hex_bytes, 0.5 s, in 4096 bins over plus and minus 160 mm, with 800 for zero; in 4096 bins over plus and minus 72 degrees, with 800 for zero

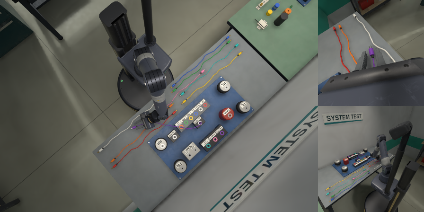R -147 1330 54, -76 57 -32, -38 1 93, 26. Base. Camera 1370, 0 99 14, 100 0 0

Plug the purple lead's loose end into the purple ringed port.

7527E39198208007E6C31800800800
